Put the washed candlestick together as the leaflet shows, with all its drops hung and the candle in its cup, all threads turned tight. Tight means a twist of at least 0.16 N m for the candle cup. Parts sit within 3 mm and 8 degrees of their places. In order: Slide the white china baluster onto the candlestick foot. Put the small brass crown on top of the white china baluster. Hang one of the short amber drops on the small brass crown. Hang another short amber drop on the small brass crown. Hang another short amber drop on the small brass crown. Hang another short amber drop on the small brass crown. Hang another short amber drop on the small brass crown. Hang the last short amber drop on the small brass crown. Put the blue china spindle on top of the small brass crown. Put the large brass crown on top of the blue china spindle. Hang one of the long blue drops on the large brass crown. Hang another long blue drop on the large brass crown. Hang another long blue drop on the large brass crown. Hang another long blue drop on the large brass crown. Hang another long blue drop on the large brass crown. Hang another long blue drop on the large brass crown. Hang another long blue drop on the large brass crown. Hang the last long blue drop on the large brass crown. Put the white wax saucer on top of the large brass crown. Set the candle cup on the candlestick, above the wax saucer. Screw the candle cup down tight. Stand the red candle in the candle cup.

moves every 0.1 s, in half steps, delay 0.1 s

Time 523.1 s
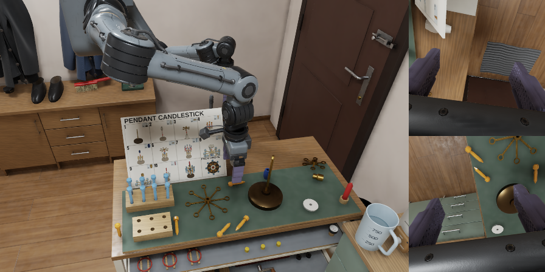C538 R529677428500600500480500598094e467575406 L528684549500600500480500598094e454657590

hold
B501500497
B503500491
B505499482
B508499472
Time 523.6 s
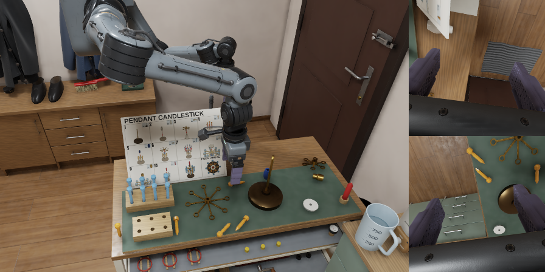C538 R528677426500600500482500598094e466575405 L529684547500600500482500598094e455657590

B510498463
B512498455
B515497448
B517497441
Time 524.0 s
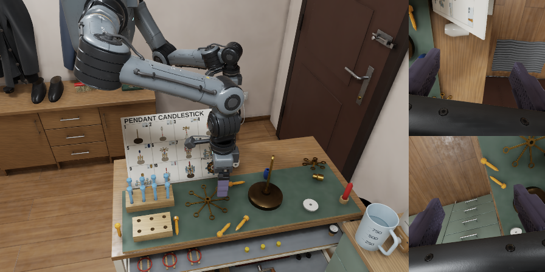C538 R517677413500600500494500600094e455575400 L534685532500600500494500600094e464657585

B518497435
B519496430
B521496426
B522496423
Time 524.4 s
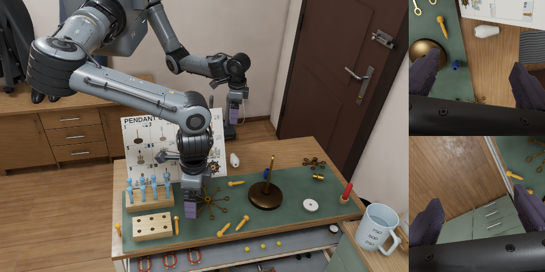C538 R497677394500600500515500599094e435575394 L537685508500600500515500599094e480657574

B522496421
B522495420
B521495421
B521496422
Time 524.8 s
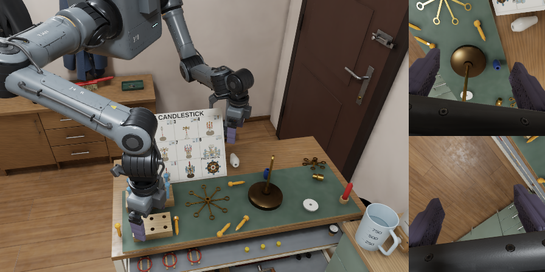C538 R469677377500600500538500592094e408575393 L535685478500600500538500592094e495657556

B521496425
B520496429
B519496434
B517497439
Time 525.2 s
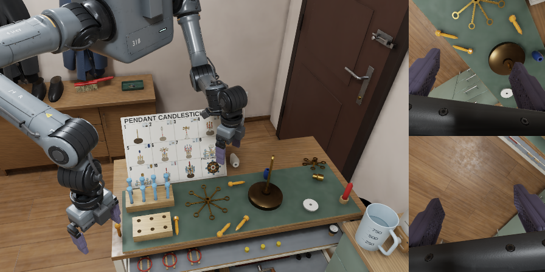C538 R440677368500600500558500581094e383575398 L527684451500600500558500581094e506657536

B515498445
B513498452
B511498460
B509498469
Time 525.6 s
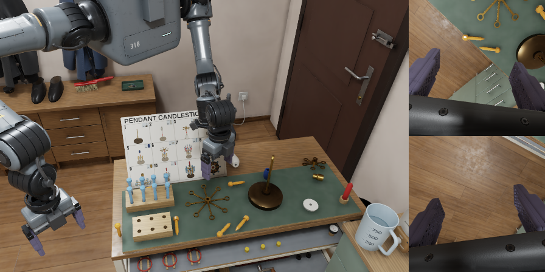C538 R418677367500600500571500571094e366575405 L517684434500600500570500571094e511657520

B506499478
B503500487
hold
hold
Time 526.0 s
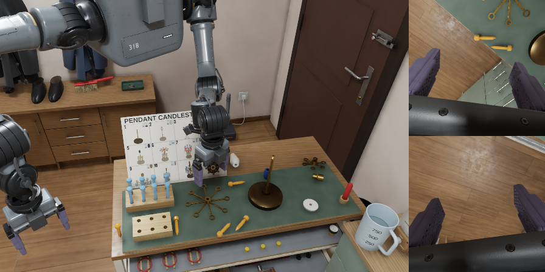C538 R409677367500600500575500567094e359575409 L513684428500600500575500567094e512657514

hold
hold
L516494512498498496460
L536490525496494492460
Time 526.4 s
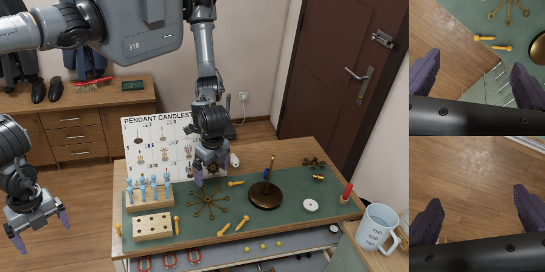C538 R410677367500600500575500567094e359575409 L513684429500600500574500567094e512657514

L561488549492490487460
L576488568489490482500
L586496585488492479464
L586504595490492477500
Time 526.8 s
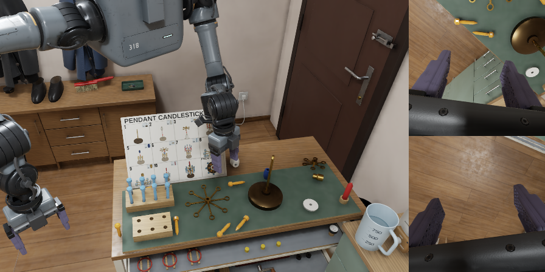C538 R410677367500600500575500567094e359575409 L528682441512599493569497572061e521661525

L580510603490496477500
L573514606490500477500
L568518609490504477500
L561520611488508479500
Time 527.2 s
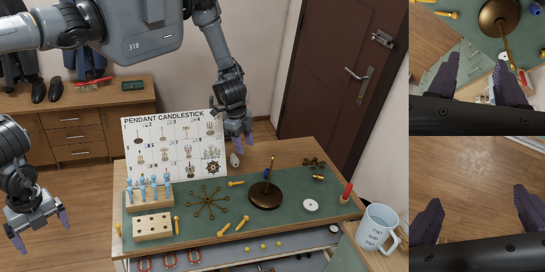C538 R410677367500600500575500567094e359575409 L547685466531594484567490573046e537663560

L554524614487514480500
L545524609488516483500
L528520582490514487500e467472616
L514514551493512492500
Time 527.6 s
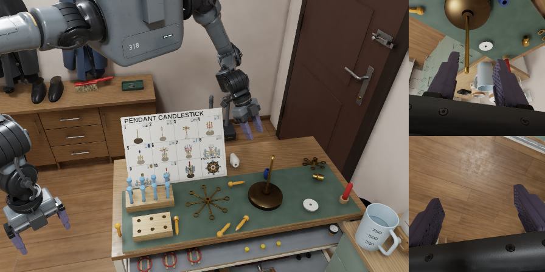C538 R410677367500600500575500567094e359575409 L556689488539588473573488568046e535658587

L511512536495510494500
L506514535496510495500
L509512537495510496500e327520510
L509514534495508496500e300514479
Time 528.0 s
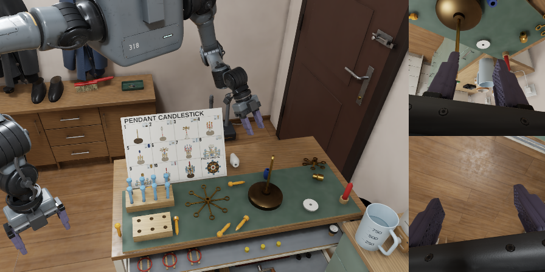C538 R410677367500600500575500567094e359575409 L558691496540585465578488561046e515659598

L506516535495508496500e317502447
L504514531495510496500e354494432
L503516532497510498500e397492434
L497520533496512499500e439494451
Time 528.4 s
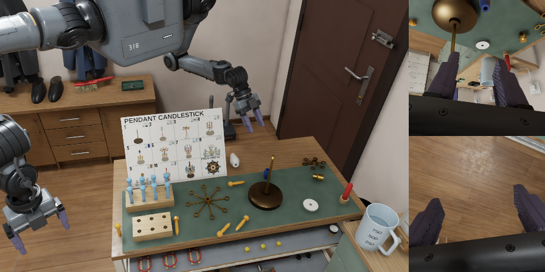C538 R410677367500600500575500567094e359575409 L560695503540583460582488556046e475660589

L491524531494514501500e481496486
L489526534495516504500e504498511
L489530537495518504500e515496529
L475554549491528508500e525488559
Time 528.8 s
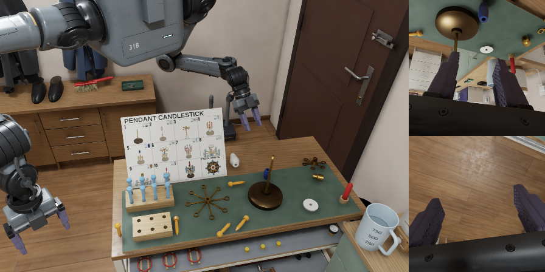C538 R410677367500600500575500567094e359575409 L558700511534581453588491547046e468659584

L459580567489538514500
L450594570488540519500
L448600559490538520500
L457596540494530518500
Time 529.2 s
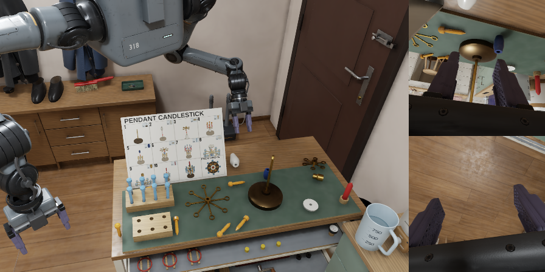C538 R410677367500600500575500567094e359575409 L549718524511579440597504522046e475656598

L472586527498518513500e534508505
L486570512500508507500e518512489
L493554502
L500530500
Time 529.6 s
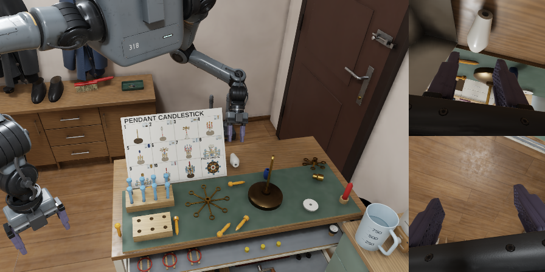C538 R410677367500600500575500567094e359575409 L544735529497578438599512511046e482656600

hold
hold
hold
L500500500500510493500
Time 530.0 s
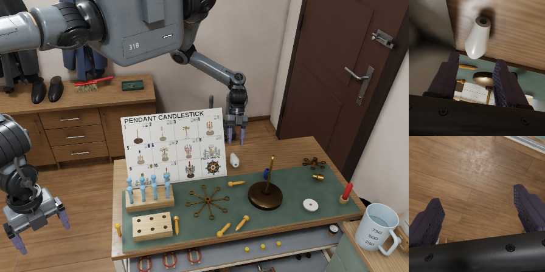C538 R410677367500600500575500567094e359575409 L544737529497578438599512511046e482657600

L502500501499520484500
L503500502497534475500
L502500501495546466500
L503500502497552460500
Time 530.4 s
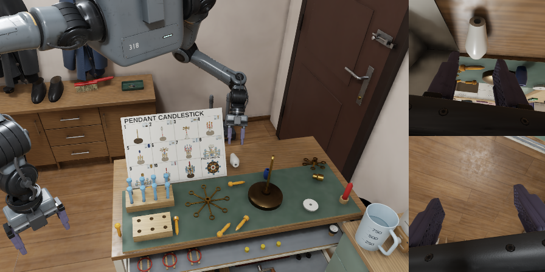C538 R410677367500600500575500567094e359575409 L544738530496578437600497490046e484656602

L502500501496554459500
L502500501494556458500e522490521
L500500503494556458500
L502500501494554458500
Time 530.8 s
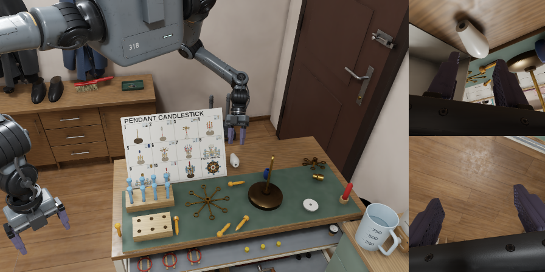C538 R410677367500600500575500567094e359575409 L545738530494577436581467452046e490654607

L502500501494554458500
L500498500494554458500
L502498501494554458500e522488517
L502500501493554457500
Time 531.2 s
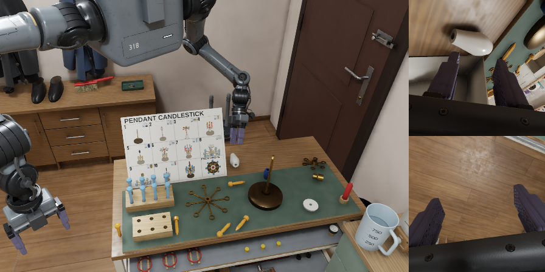C538 R410677367500600500575500567094e359575409 L545737530492576436541444428046e496651612

L500500500493554457500
L500500503493554457500
L502500501493554457500
L502500501493554457500
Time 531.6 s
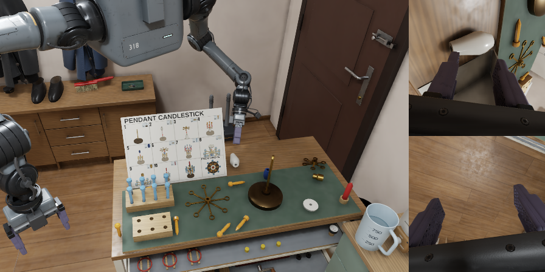C538 R410677367500600500575500567094e359575409 L545737531490576435489434425046e502648616

L500500500490554457500
L500500500490554457500e524488511
L502500501491552456500
L502498501491552456500
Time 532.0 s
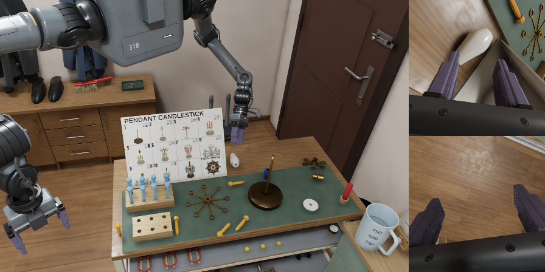C538 R410677367500600500575500567094e359575409 L545738530488574434440442445046e508644619

L502498501490552457500
L503500502491550458500
L503500502492548461500
L502500501493538470500
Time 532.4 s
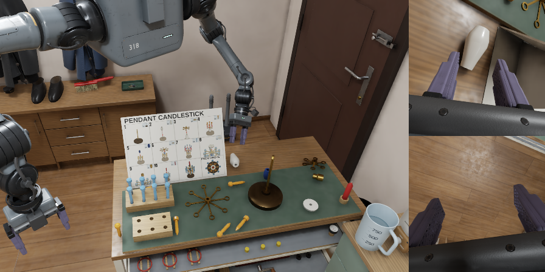C538 R410677367500600500575500567094e359575409 L546737531486574434407468483046e517640622

L503500502493524480500
L500500503497512490500
hold
hold
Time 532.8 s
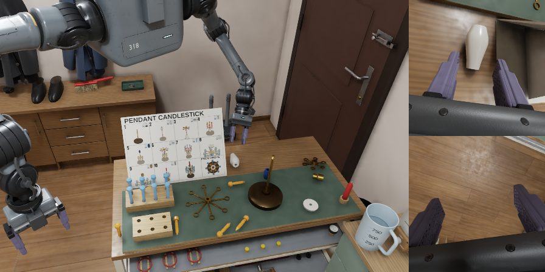C538 R410677367500600500575500567094e359575409 L546737531486573434403477495046e520638622

hold
L498512489e491516488
L497524478
L493530470
L494532468498498499500
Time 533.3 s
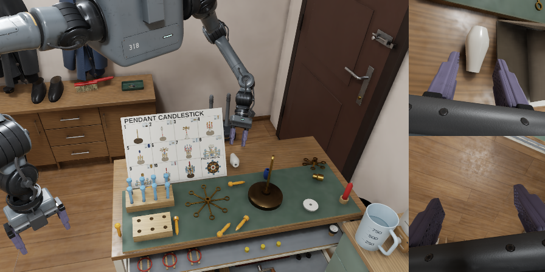C538 R410677367500600500575500567094e359575409 L546740529485573434403476495046e519641620

L494534468
L493534470
L495532471
L495530471
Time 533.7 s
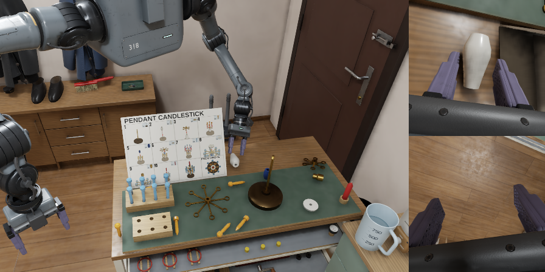C538 R410677367500600500575500567094e359575409 L544747522486573433403477495046e519648613

L495524476
L498518483
L498510493
hold
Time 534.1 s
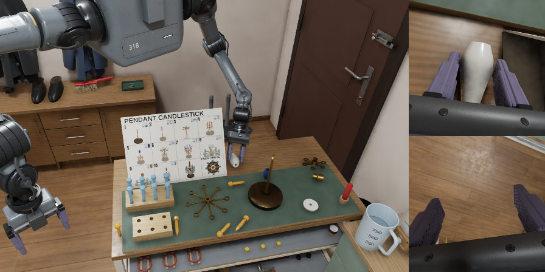C538 R410677367500600500575500567094e359575409 L543753517486573433403477494046e519652608

hold
L500500500499500502487
hold
L500500500500500500500
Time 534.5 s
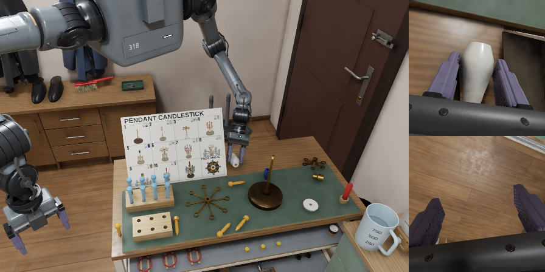C538 R410677367500600500575500567094e359575409 L543753516486573433403476494046e519653608

hold
hold
L500500500
hold
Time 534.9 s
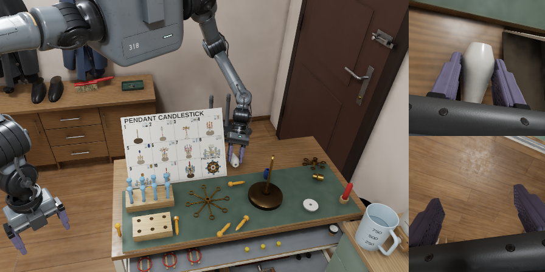C538 R410677367500600500575500567094e359575409 L543753516486573433403476494042e519653608

hold
L500480500
L501458498502498501500
L507438490500488510500e487484523
L513422480499476522500e484488518
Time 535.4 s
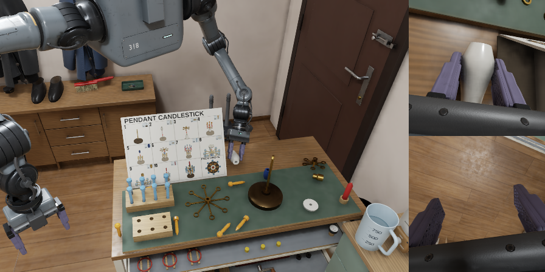C538 R410677367500600500575500567094e359575409 L543747516486573433403475492042e519651610

L517418468502462534500e483496510
L523422460502450544500
L524428455501446548500
L524432455500446550500
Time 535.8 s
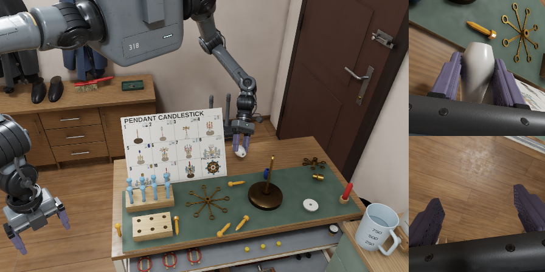C538 R410677367500600500575500567094e359575409 L547730509488570430421450464042e515650612

L525436457500448550500
L524438455499448552500
L524442455499448552500e488526466
L525444457499450552500e492528461
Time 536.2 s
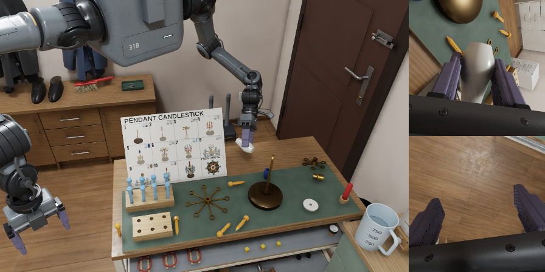C538 R410677367500600500575500567094e359575409 L553716499491566426466428440042e513654608

L525446457497450553500
L525448457496450555500
L524450455496452555500
L524450455496454555500
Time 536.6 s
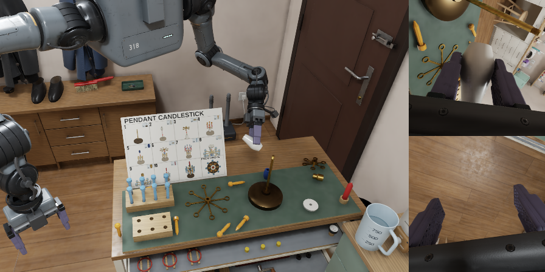C538 R410677367500600500575500567094e359575409 L558704489494562422521424439042e511659599

L525452457495454556500
L525454457495454556500
L525456457495454556500
L525458457492456557500e502518444
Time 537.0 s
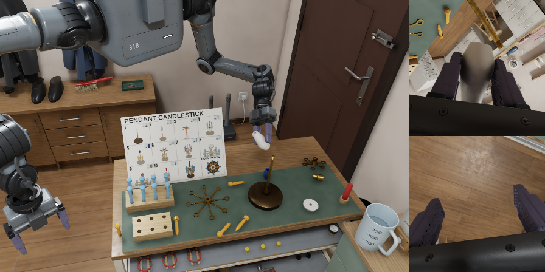C538 R410677367500600500575500567094e359575409 L563694480497557418569442457042e513664589

L524462455491456558500
L523466457494458558500
L523476460493462555500
L521488466493466550500
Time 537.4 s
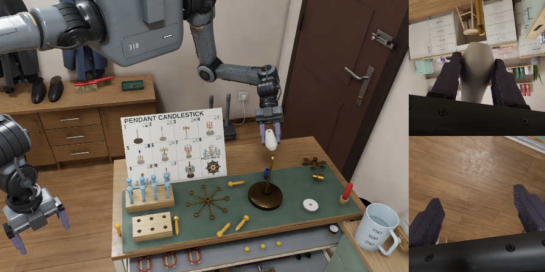C538 R410677367500600500575500567094e359575409 L569686470500553415597478487042e514667577

L513506477495476534500
L507520488497488518500
L504516495500494507500
hold
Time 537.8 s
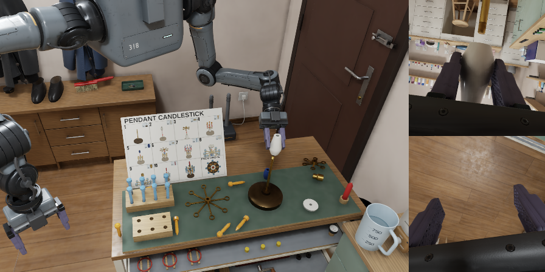C538 R410677367500600500575500567094e359575409 L571688466502550413600500502042e513669570

L500498500500500500500
hold
L500500500
L497502500
L496506502
L497508500
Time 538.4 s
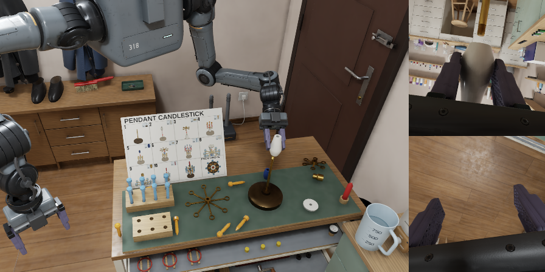C538 R410677367500600500575500567094e359575409 L571688465502550414600500503042e513669570

L500508500
L500508500
L500510500
L500508500
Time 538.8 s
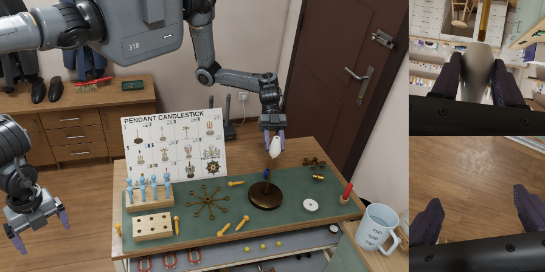C538 R410677367500600500575500567094e359575409 L571690466502550414600500503042e512669570

L499506502
L500516503
L500528500e489502494
L498548499e486502492
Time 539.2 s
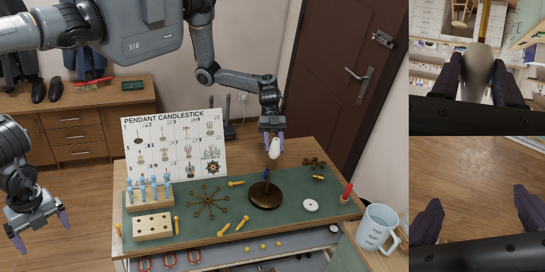C538 R410677367500600500575500567094e359575409 L571693466502550414600500503042e512669571

L500566500e489502494
L500574500
L500572500
L500572500
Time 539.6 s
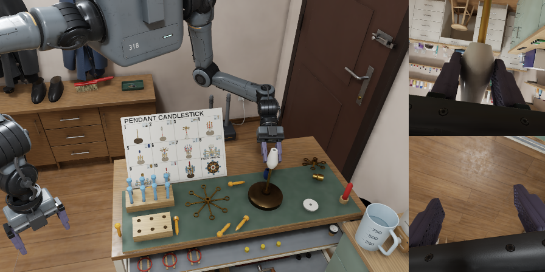C538 R410677367500600500575500567094e359575409 L571706466502550413600500502042e509669569

L500574500
L500574500
L500572500
L500572500
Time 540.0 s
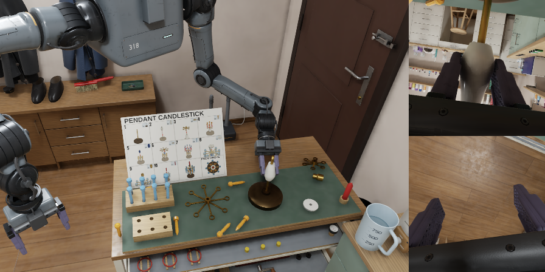C538 R410677367500600500575500567094e359575409 L571723466502550413600500503042e511669568

L500568500
L500546500
L500524500
hold
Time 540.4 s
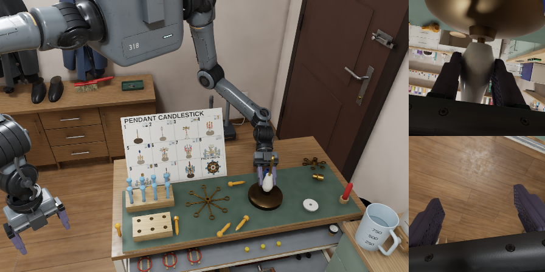C538 R410677367500600500575500567094e359575409 L571737466502550413600500503042e515669564

hold
hold
L500500500500500500515
hold
hold
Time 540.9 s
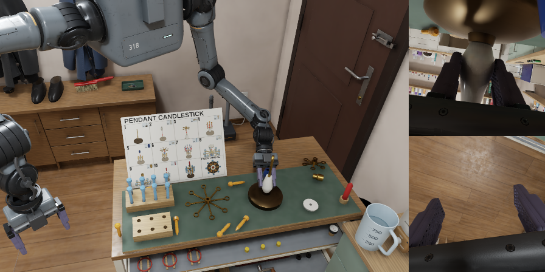C538 R410677367500600500575500567094e359575409 L571738466502550414600500503042e515669564

hold
hold
hold
L498496509
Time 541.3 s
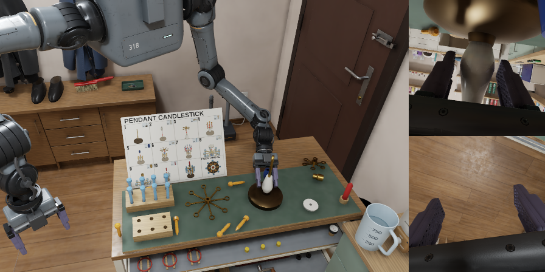C538 R410677367500600500575500567094e359575409 L571738466502550414600500503057e515669564

L499486524e485500514
L500478543500500500489
L502472554
L518472569505490504500
